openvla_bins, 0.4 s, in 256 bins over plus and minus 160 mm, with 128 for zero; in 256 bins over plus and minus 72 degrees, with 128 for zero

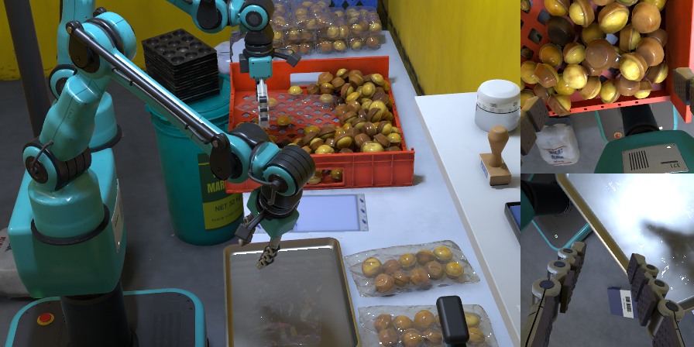R -9 141 1618, -23 57 79, 58 73 -36, 45. L 6 -142 2048, 5 83 56, 6 55 -83, 116. Camera 1919, -5 -83 -55

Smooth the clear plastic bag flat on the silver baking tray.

done
